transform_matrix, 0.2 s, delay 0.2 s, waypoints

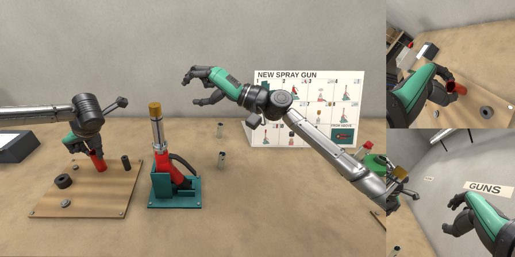R 648 3 1011, 42 76 -49, 25 43 87, 45, tips 15 17 124, 23 77 125, 6 77 125, -10 40 66, -22 39 59. L 588 315 825, -1 1 -100, -51 -86 0, 28, tips 15 -24 124, 24 -68 125, 6 -68 125, -9 -40 60, -21 -40 55. Base. Head 0 22. Camera 201 0 1209, 81 0 -59, 0 -100 0
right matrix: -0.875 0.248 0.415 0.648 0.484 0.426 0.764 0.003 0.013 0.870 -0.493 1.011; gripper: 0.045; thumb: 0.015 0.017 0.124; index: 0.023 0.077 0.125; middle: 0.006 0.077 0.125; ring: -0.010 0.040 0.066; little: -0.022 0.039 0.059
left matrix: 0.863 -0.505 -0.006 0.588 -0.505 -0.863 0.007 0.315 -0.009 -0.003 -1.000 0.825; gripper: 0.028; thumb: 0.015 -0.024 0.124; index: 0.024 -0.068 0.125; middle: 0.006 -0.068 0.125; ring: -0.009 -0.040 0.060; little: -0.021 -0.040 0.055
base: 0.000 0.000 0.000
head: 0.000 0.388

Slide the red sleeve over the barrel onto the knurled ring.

right matrix: -0.875 0.248 0.415 0.647 0.484 0.426 0.764 0.003 0.013 0.870 -0.493 1.011; middle: 0.006 0.076 0.125; little: -0.021 0.039 0.060
left matrix: 0.863 -0.505 -0.006 0.589 -0.505 -0.863 0.007 0.315 -0.009 -0.003 -1.000 0.834; gripper: 0.014; thumb: 0.016 -0.031 0.123; index: 0.023 -0.064 0.124; middle: 0.006 -0.064 0.124; ring: -0.010 -0.040 0.059; little: -0.021 -0.040 0.053
base: 0.000 0.000 0.001
